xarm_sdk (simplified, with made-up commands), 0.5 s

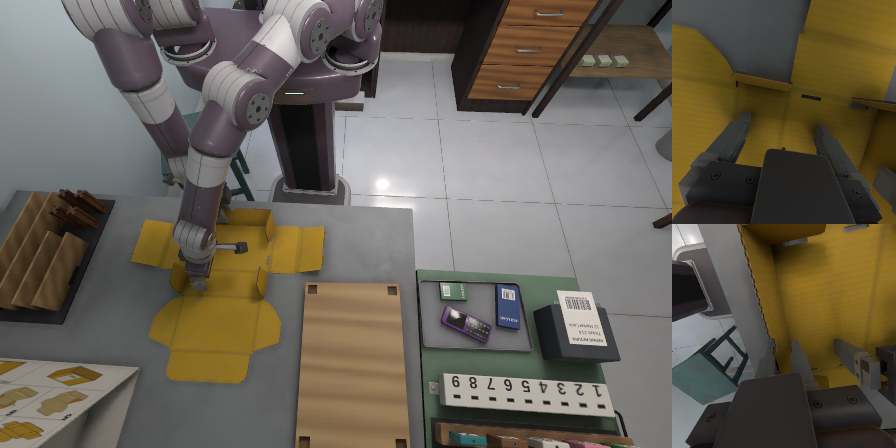R 355 -117 54, 0 -1 -100, 100 5 -1, 22. L 495 -139 18, 2 -27 -96, -100 -6 0, 91. Base. Camera 730 231 799, -45 -6 -89, -10 99 -1
right.set_servo_cartesian([355.0, -117.5, 53.7, -179.7, 0.4, 92.8])
right.set_gripper_position(198)
left.set_servo_cartesian([494.8, -138.9, 18.0, -179.9, -15.7, -86.8])
left.set_gripper_position(827)
base.move(0.0, 0.0, 0.0)

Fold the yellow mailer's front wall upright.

right.set_servo_cartesian([357.6, -117.5, 50.2, -180.4, 0.3, 92.8])
right.set_gripper_position(80)
left.set_servo_cartesian([492.0, -137.3, 7.6, -179.9, -15.5, -87.2])
left.set_gripper_position(830)
base.move(0.1, 0.0, 0.0)
